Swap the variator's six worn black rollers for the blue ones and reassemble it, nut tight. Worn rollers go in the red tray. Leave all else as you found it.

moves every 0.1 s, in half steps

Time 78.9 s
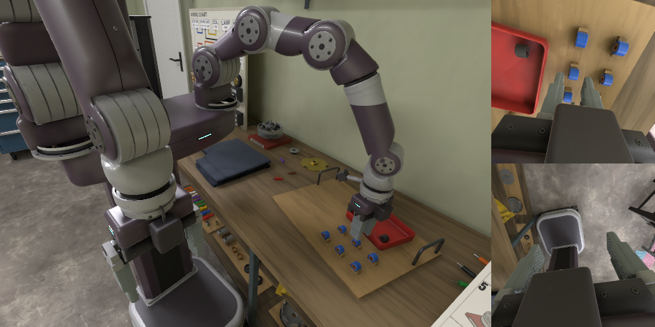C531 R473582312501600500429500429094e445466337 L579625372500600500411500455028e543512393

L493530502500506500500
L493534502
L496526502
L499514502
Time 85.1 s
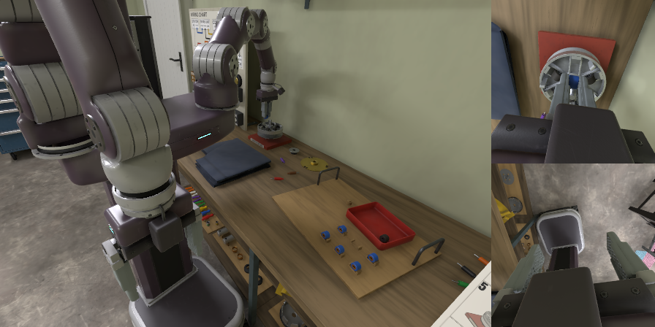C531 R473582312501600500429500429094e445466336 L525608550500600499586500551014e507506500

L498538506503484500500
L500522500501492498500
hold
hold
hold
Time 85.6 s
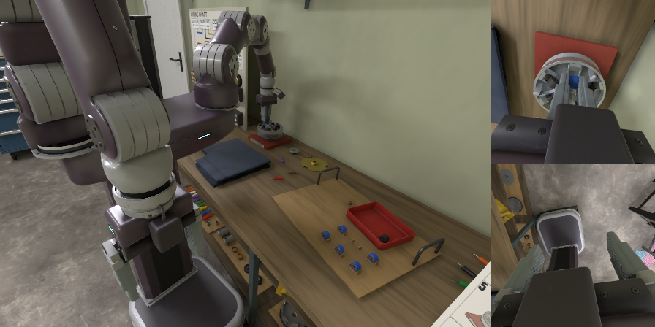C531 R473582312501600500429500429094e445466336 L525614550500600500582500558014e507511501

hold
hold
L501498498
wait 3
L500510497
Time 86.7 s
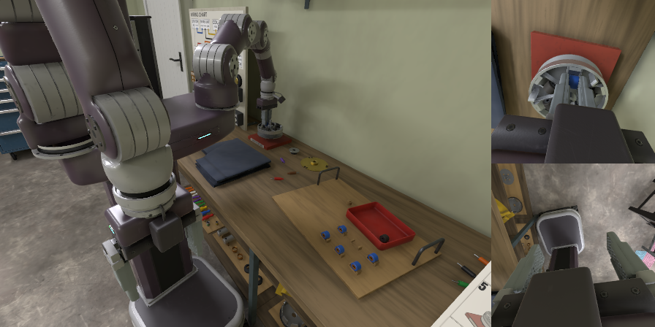C531 R473582312501600500429500429094e445466336 L526618550500600500582500557014e508515502

L500502497
hold
hold
L498498499500500500510
L498498499500500500508
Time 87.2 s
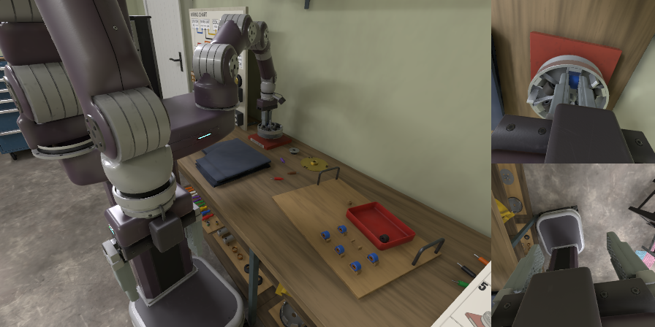C531 R473582312501600500429500429094e445466336 L526619550500600500582500558022e508515502

hold
hold
L500490497500502500500
L500474497500504500500
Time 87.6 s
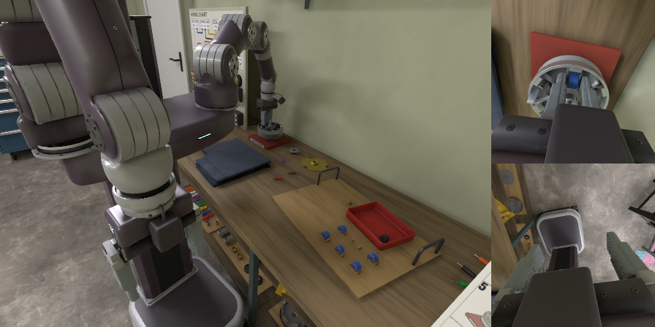C531 R473582312501600500429500429094e445466336 L526619550500600500582500557022e508515502

L500468497500512500500
L500474500500522500500
L503482500500530500500
L507486500500536500500
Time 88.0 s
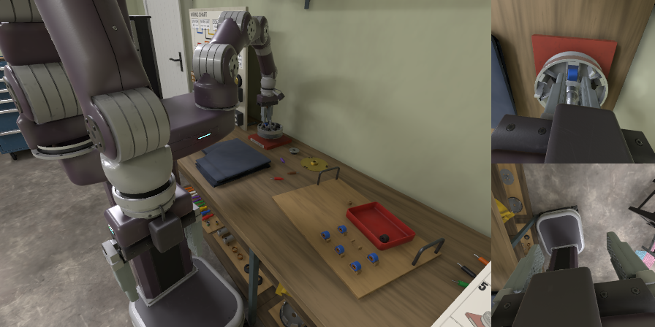C531 R473582312501600500429500429094e445466336 L526614550500600500589500545022e508511501

L510490500500538500500
L513494500500538500500
L514496501500536500500
L517498500500536500500
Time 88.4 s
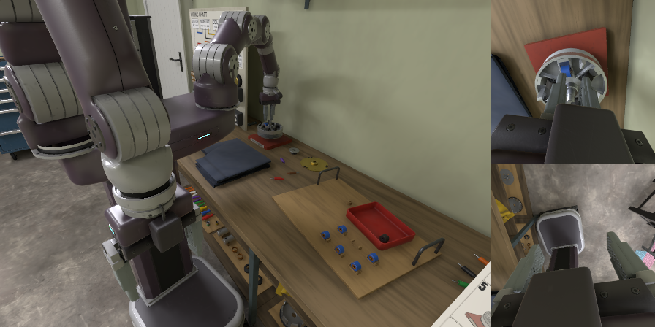C531 R473582312501600500429500429094e445466336 L529613550500600500598500522022e509511500

L517498500500536500500
L517498500500536500500
L516500499498538499500
L514500501500538497500
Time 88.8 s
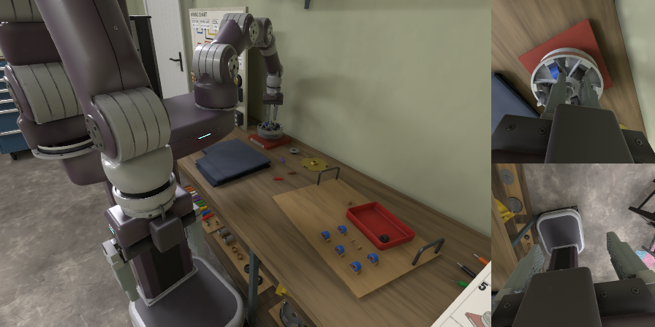C531 R473582312501600500429500429094e445466336 L532613551499600500600501495022e511513500

L510504503501536498500
L506508499500536500500
L504510498500534500500
L501510498500528500500
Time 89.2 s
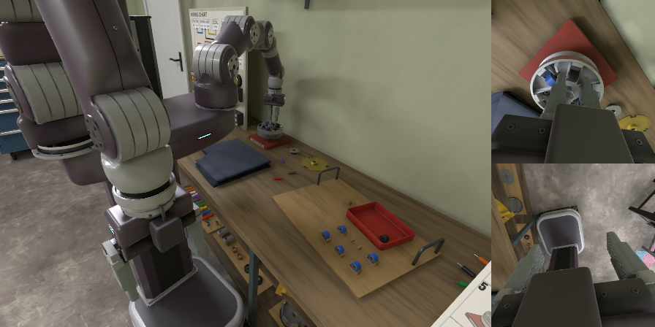C531 R473582312501600500429500429094e445466336 L535614551500600500594500466022e512515501

L500516497500520500500
L498524499
L500520500
L498510499
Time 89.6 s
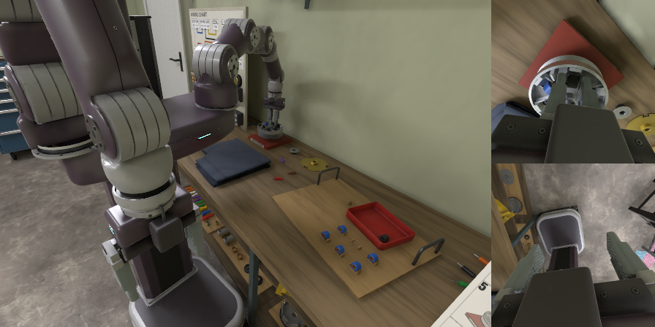C531 R473582312501600500429500429094e445466336 L535619551500600499591500458022e512519501

hold
hold
hold
hold
L500498500500500500478
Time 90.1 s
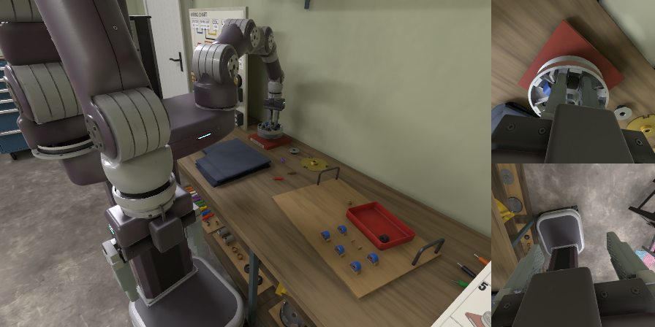C531 R473582312501600500429500429094e445466336 L535619551500600500591500458022e512519501

hold
hold
hold
L500494497
L500480497
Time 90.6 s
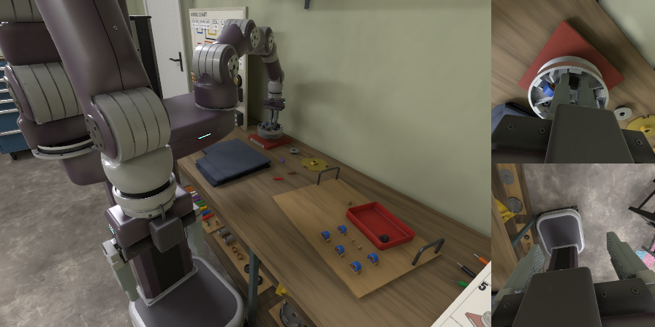C531 R473582312501600500429500429094e445466336 L535619551500600500591500458014e512519501

L500460497501502498500
L500442497501508498500
L501436488500518500500
L511444461499528502500
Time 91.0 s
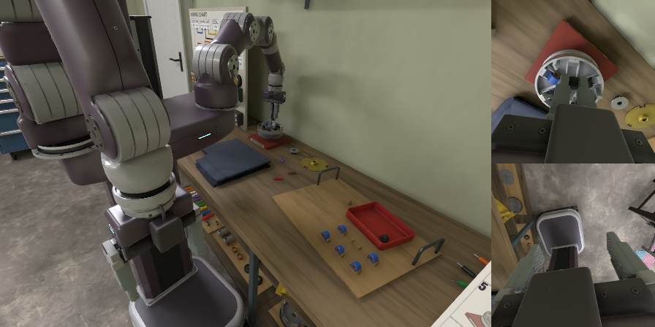C531 R473582312501600500429500429094e445466336 L535609550501600501588500452014e512510499

L524458433499534502500
L534476411499534502500
L538490399499534502500
L539498394497534500500
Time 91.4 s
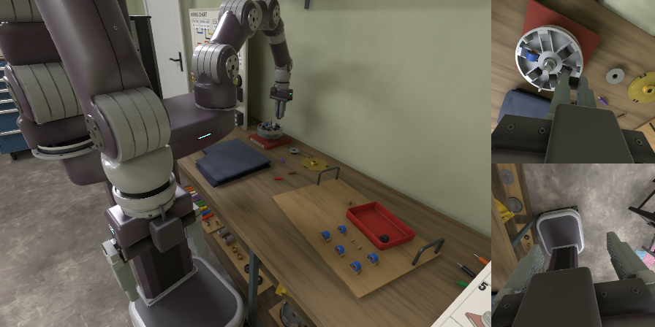C531 R473582312501600500429500430094e445466336 L540604537500600501576501435014e516498490

L536500395498536499500
L536500395498536499500
L537498396497534500500
L539498394497534500500
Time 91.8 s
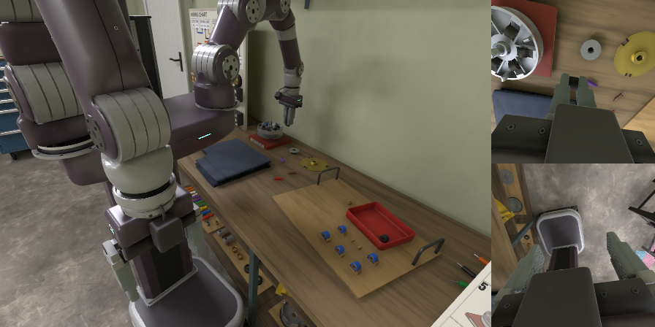C531 R473582312501600500429500429094e445466336 L549604513500600501555501416014e522491480

L539500394497536500500
L537500396498536499500
L536500395498534499500
L537498396498534499500
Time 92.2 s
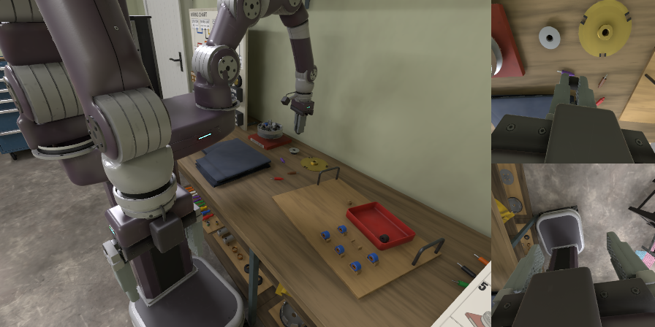C531 R473582312501600500429500429094e445466336 L557604491500600501533501405014e528487468

L537498396499534502500
L537498396499534502500
L537500396498536499500
L537500396498536499500
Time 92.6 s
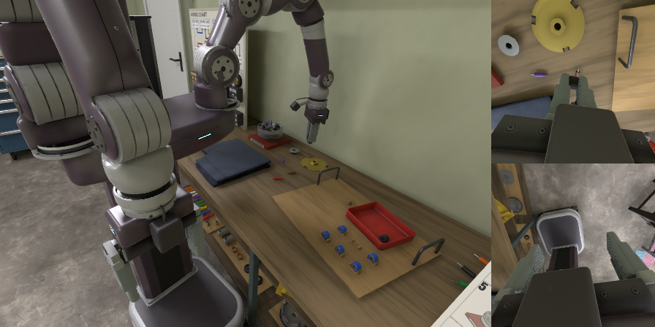C531 R473582312501600500429500429094e445466336 L565604470500600501508501400014e534486455

L537498396497534500500
L537498396497534500500
L537500396498534499500
L537500396498534499500
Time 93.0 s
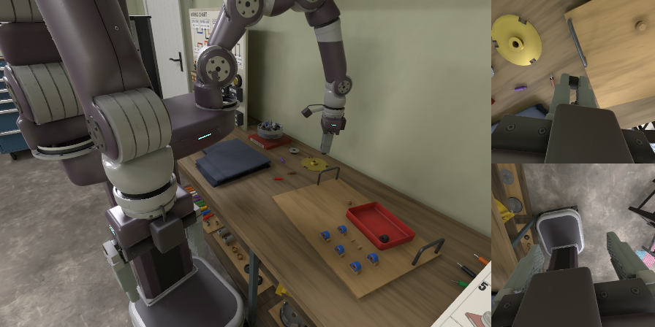C531 R473582312501600500429500429094e445466336 L573604448499600501484501401014e538486441

L537498396498534499500
L537498396496536499500
L536500397497536500500
L536498397498534499500
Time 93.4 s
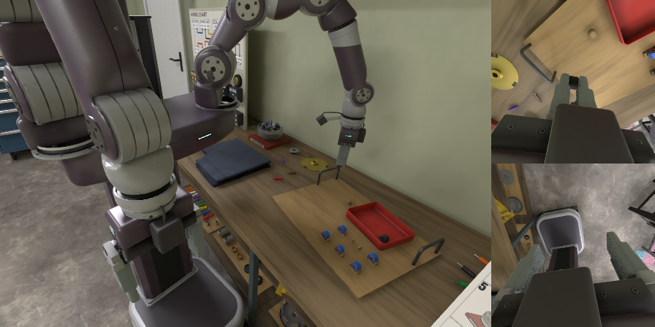C531 R473582312501600500429500429094e445466336 L580604429499600501463501407014e542489428

L537498396498534499500
L537498396498534499500
L537500396497536500500
L539504397498536499500
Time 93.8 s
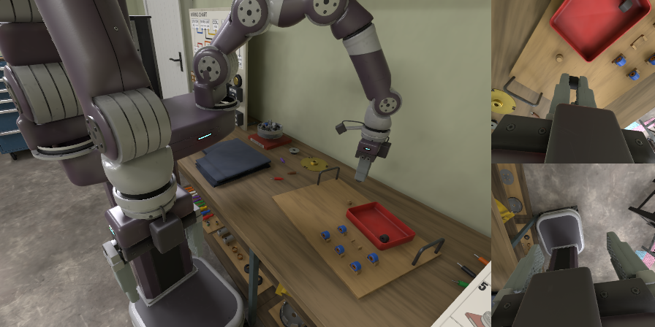C531 R473582312501600500429500429094e445466336 L588604408500600501441501419014e545494415

L538510401498536499500
L531526414498538499500
L525546429498538499500
L516566452498538499500
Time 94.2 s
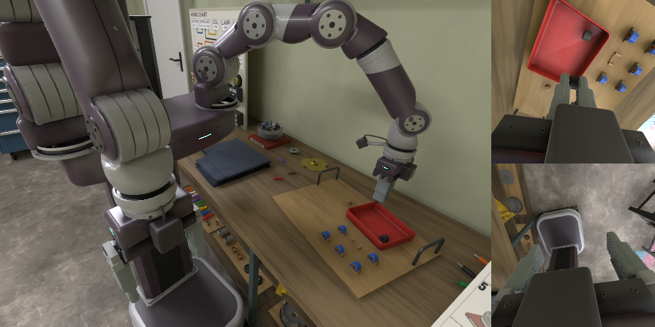C531 R473582312501600500429500429094e445466337 L596609387499600501420500440014e548505405

L510574470497534498500
L505566486497526498500
L501548496498516499500
L498526499498508499500
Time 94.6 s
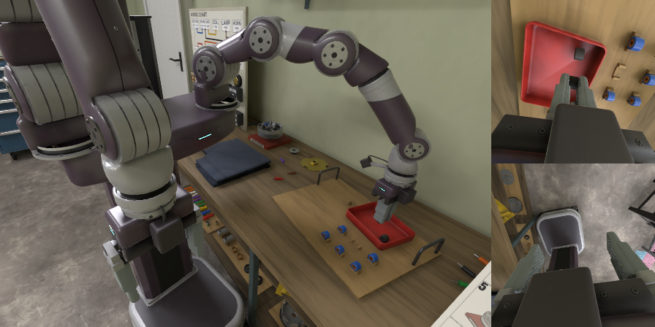C531 R473582312501600500429500429094e445466337 L597623383499600500410499456014e550518402

hold
hold
hold
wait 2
L496498502
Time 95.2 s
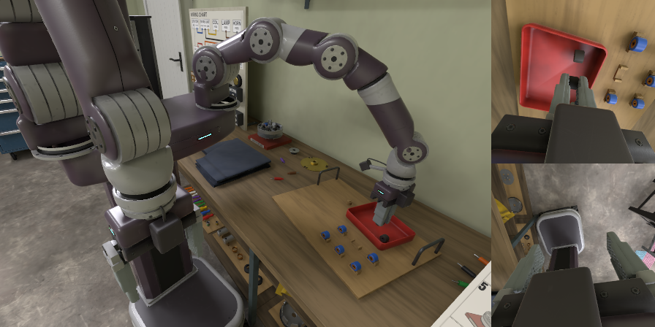C531 R473582312501600500429500429094e445466337 L597624383500600500410500457014e550519402

hold
hold
hold
L499516502
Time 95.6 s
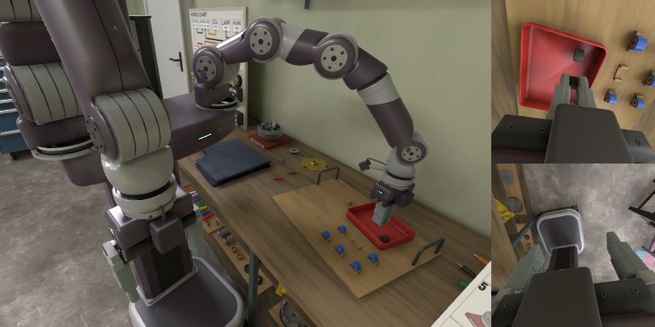C531 R473582312501600500429500429094e445466337 L597624383500600500410500457014e550519402

L500534500
L498540499
L498532499501500498500
L497518500
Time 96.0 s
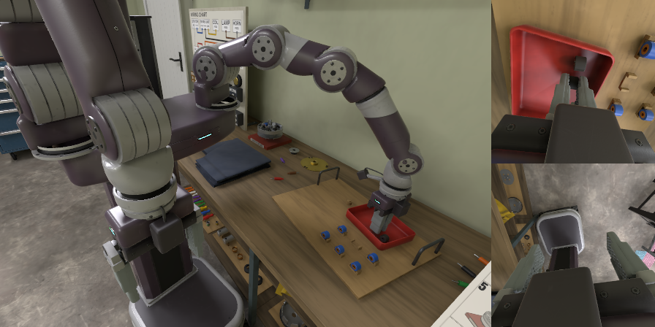C531 R473582312501600500429500429094e445466337 L597632383500600500410500457014e551526402

hold
hold
hold
L497498500500500500514
hold
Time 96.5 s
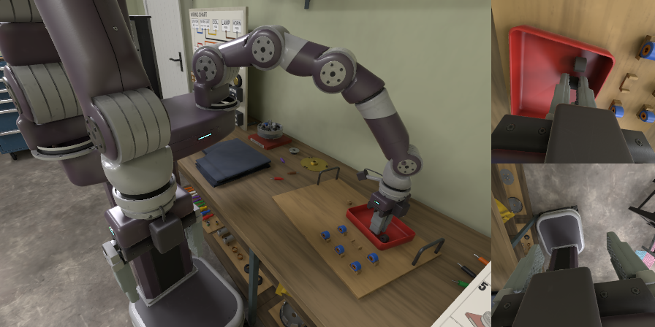C531 R473582312501600500429500429094e445466337 L597632383500600500410500457014e551526402

hold
hold
L499494502
L497474500
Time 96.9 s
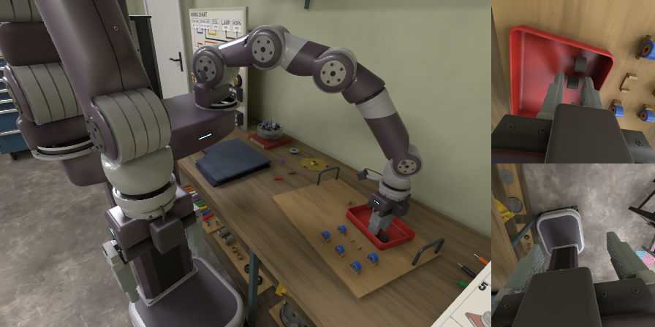C531 R473582312501600500429500429094e445466337 L597632383500600500410500457028e551526402

L492452501
L460448500
L422460502
L399478502
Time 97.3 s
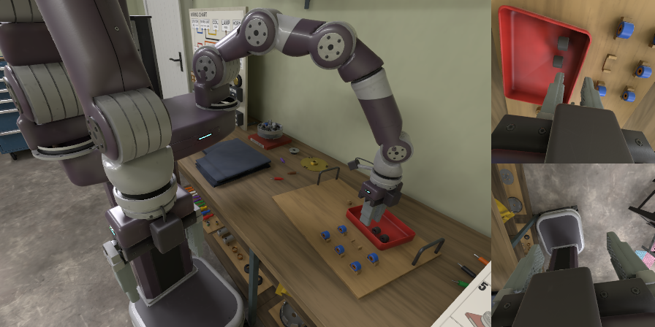C531 R473582312501600500429500430094e445466337 L587623383501600500410501457028e548513401

L398492504
L420508503
L450516503
L476514502
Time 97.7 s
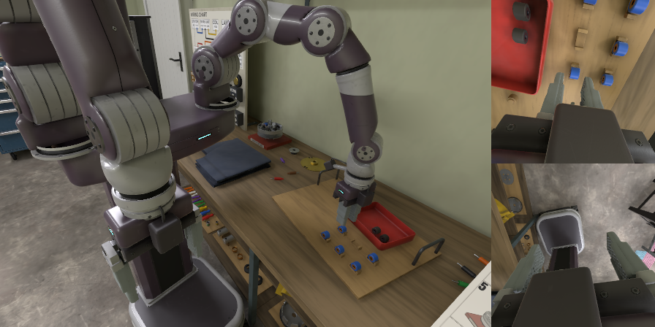C531 R473582312501600500429500429094e445466336 L573625384500600500409501457028e542507399

L492504501
hold
hold
L497514500
L497530500
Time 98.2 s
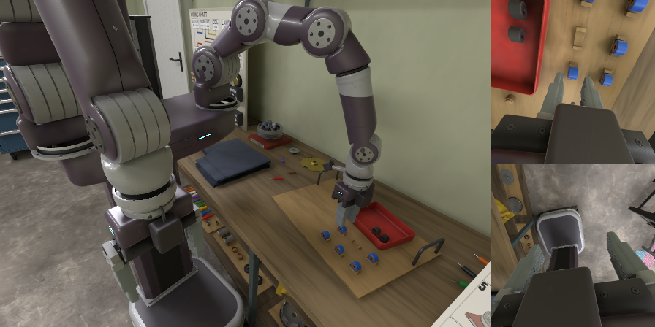C531 R473582312501600500429500429094e445466337 L573626384500600500409500457028e542508399

L500534500
L499528502
L499514502
L497502500
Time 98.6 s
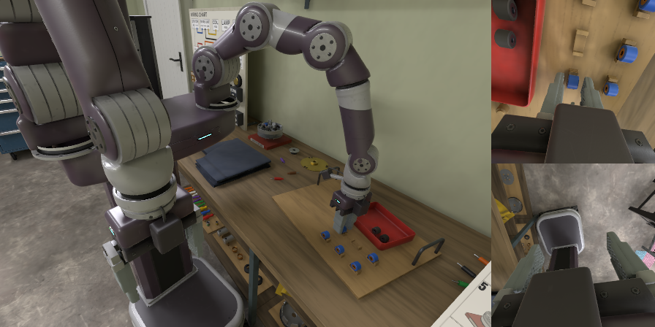C531 R473583312501600500429500429094e445466337 L573633384500600500409500457028e544513398

hold
L497498500
L499498502500500500472
hold
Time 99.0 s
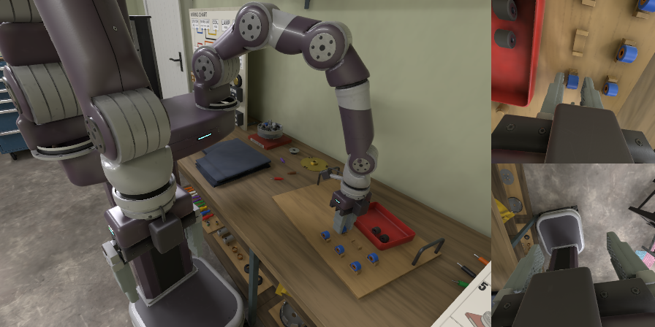C531 R473582312501600500429500429094e445466337 L573633384500600500409500457016e544513398

hold
hold
L497494500
L498476499500498500500
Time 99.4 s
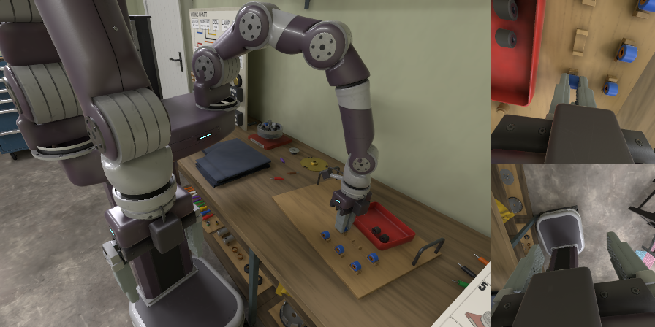C531 R473582312501600500429500429094e445466337 L572632384500600500410500457014e544513398

L498452499500494500500
L499424502500482500500
L495408506500472500500
L493406520500466500500
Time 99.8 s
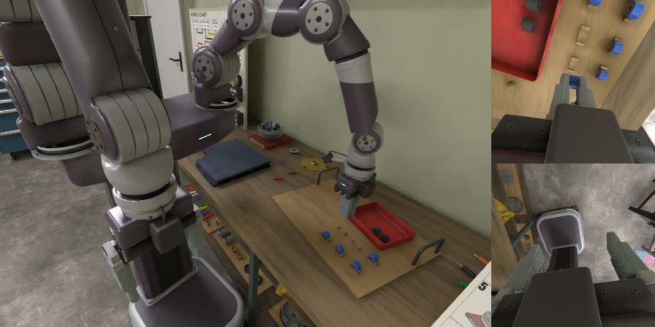C531 R473582312501600500429500429094e445466337 L572616384501600500417501445014e540501400

L490416537500462503500
L484436558500460503500
L480456577502460501500
L475476594502462501500
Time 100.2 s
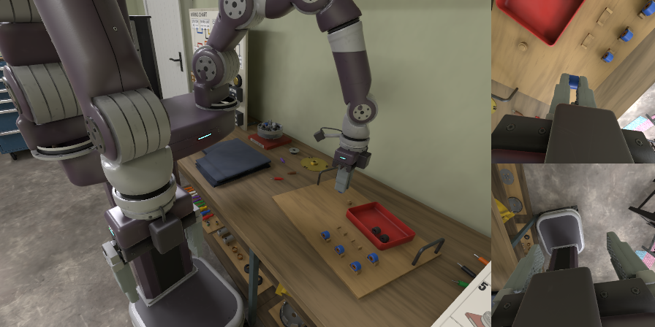C531 R473582312501600500429500429094e445466336 L570604397500600500435500424014e536488409

L474488605502464501500
L471496610502464501500
L471498610502464501500
L471498610502464501500
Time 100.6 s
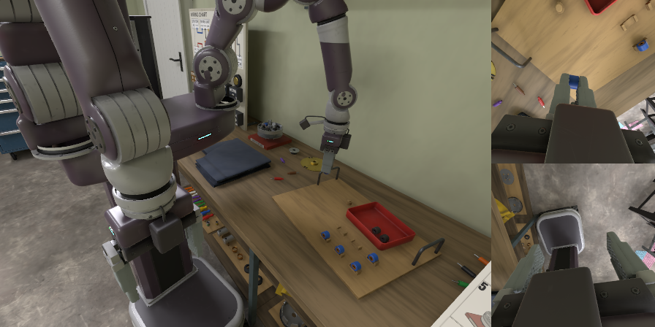C531 R473582312501600500429500429094e445466336 L564603420500600499457499410014e535483422

L471498610503464500500
L471500610503464500500
L471500610503464500500
L472498611502464501500
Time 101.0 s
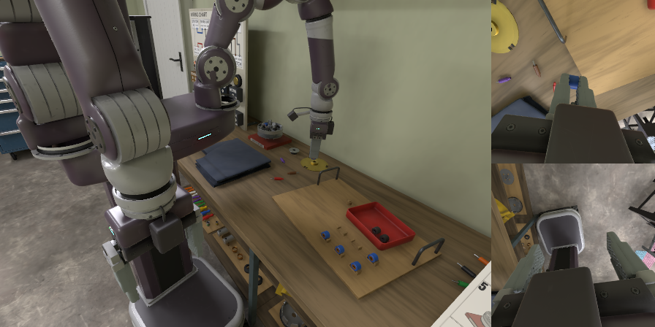C531 R473582312501600500429500429094e445466336 L560603440500600499478499402014e533482437

L471498610502464501500
L471498610502464501500
L471498610504464501500
L471498610504464501500
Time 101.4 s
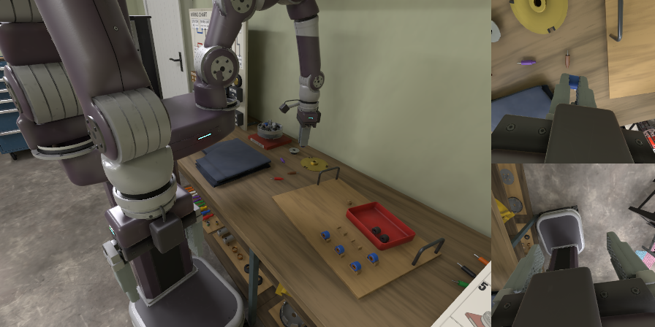C531 R473582312501600500429500429094e445466336 L555603463500600499504499400014e529482452

L471498610502464501500
L472498611502464501500
L472498611502464501500
L471500610503466500500
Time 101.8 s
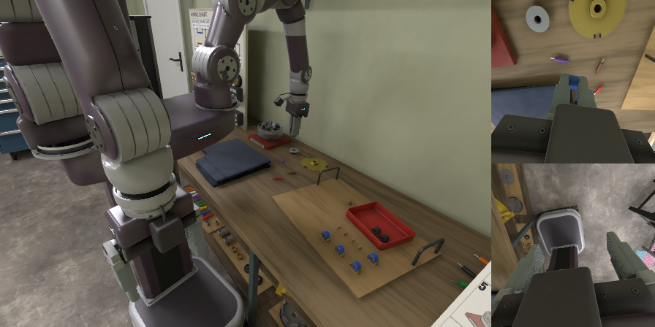C531 R473582312501600500429500429094e445466336 L549603489500600499532499405014e524484466

L471500610503466500500
L473498610503464500500
L472498609502464501500
L471498610502464501500
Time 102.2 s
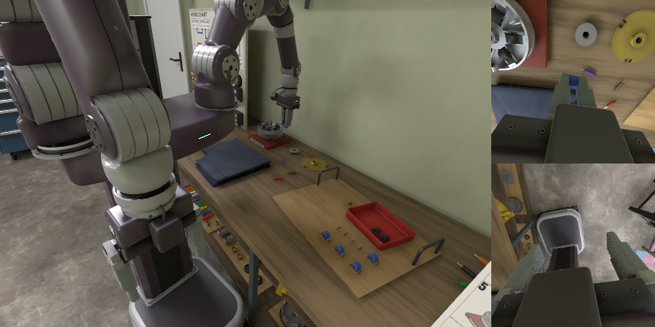C531 R473582312501600500429500429094e445466336 L544603508500600499552499415014e519488478

L472498611502464501500
L472498611503464500500
L472500609503464500500
L472500609503464500500
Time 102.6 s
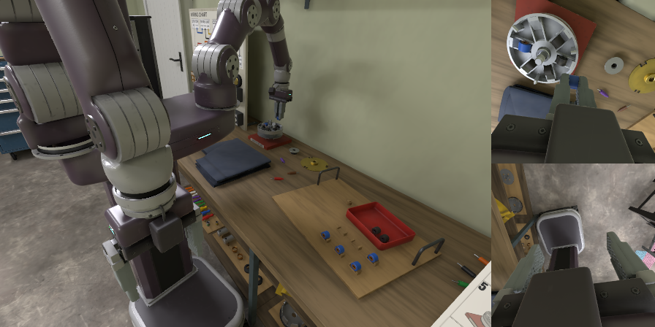C531 R473582312501600500429500429094e445466336 L539603534500600499574499433014e515496490

L473504607502464501500
L476522589502464501500
L482542564503466500500
L489548534503474500500
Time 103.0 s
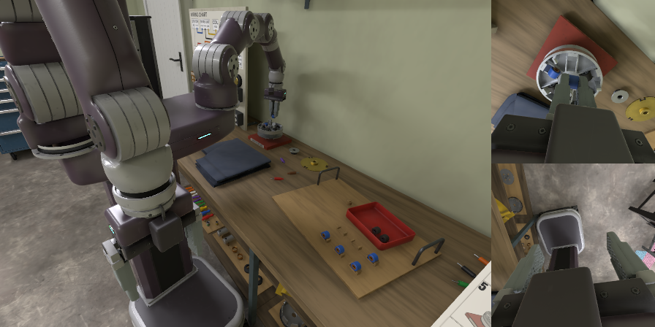C531 R473582312501600500429500429094e445466336 L535608550500600499587500451014e512509499

L496542512503484500500
L499524502
L500508497
hold
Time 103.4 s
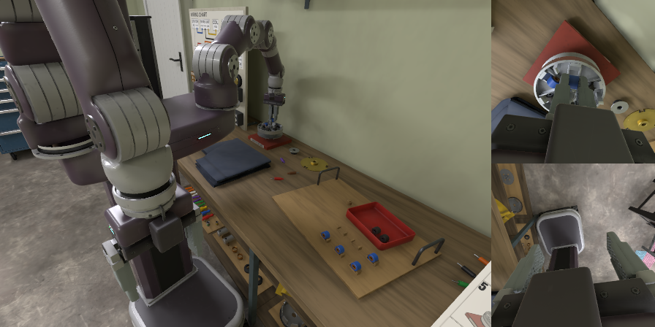C531 R473582312501600500429500429094e445466336 L535613552500600500591500458014e512514501

hold
L500498500
hold
L500506497
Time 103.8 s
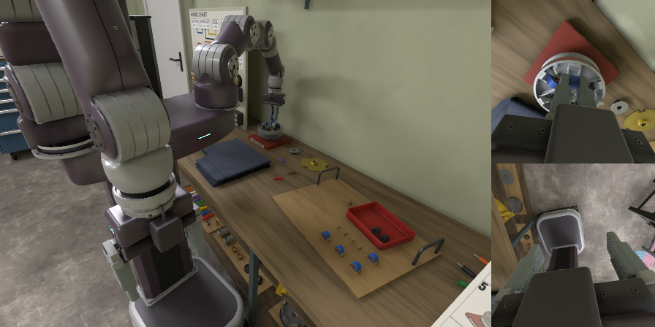C531 R473582312501600500429500429094e445466336 L535614552500600500591500457014e512515501

L498518496
L496526495
L498524496
L500516497
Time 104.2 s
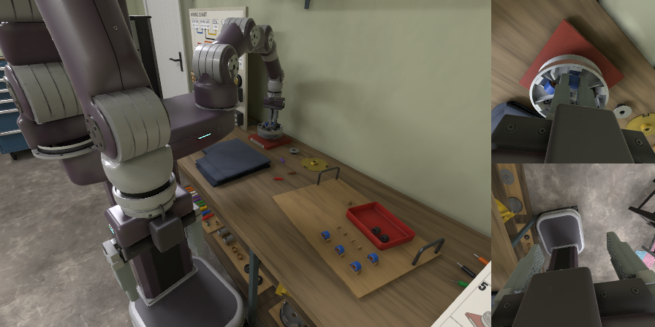C531 R473582312501600500429500429094e445466336 L534618551500600500591500457014e512518501

hold
hold
hold
L498498499
L498498499500500500510
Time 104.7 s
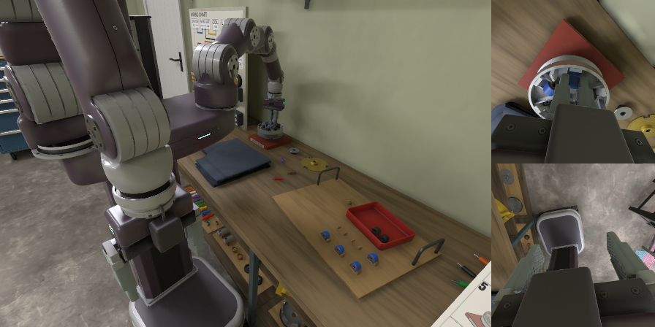C531 R473582312501600500429500429094e445466336 L534619551500600500591500457014e512519501

L498498499500500500508
L498494499
L498476499
L498456496
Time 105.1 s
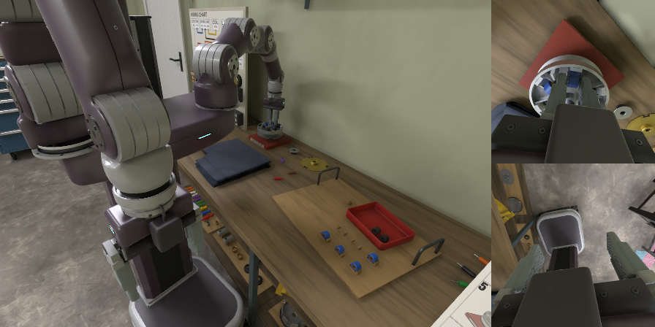C531 R473582312501600500429500429094e445466336 L534618551500600500591500457022e512517501

L491440481
L484438461
L470460433
L460494416
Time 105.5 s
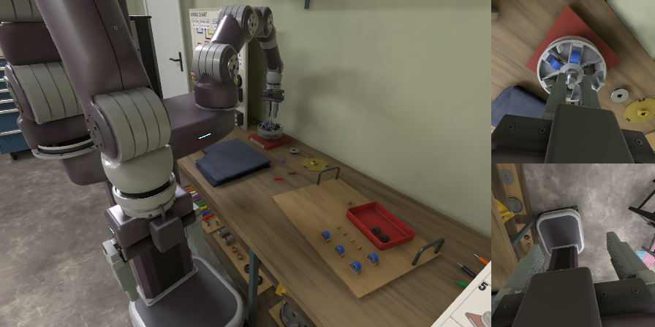C531 R473582312501600500429500429094e445466336 L531607544500600501590500457022e510503496

L469532435
L485556466
L496558489
L498542499
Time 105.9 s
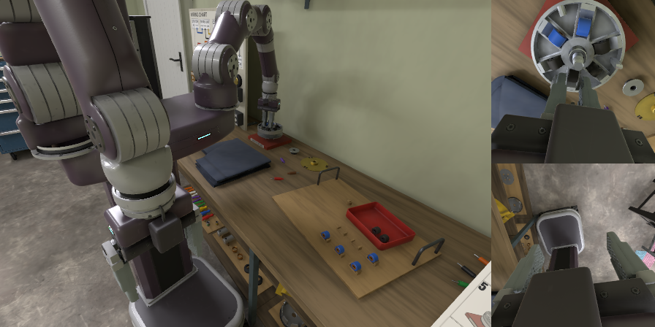C531 R473582312501600500429500429094e445466336 L527615535500600500590500457022e510504496

L498520499
hold
hold
hold
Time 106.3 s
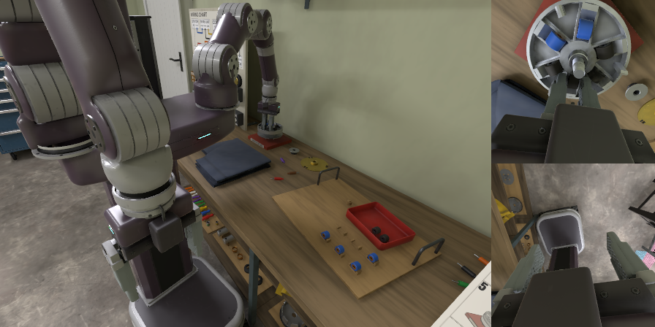C531 R473582312501600500429500429094e445466336 L527619535500600500590500457022e510507496

hold
hold
L498498499500500500478
hold
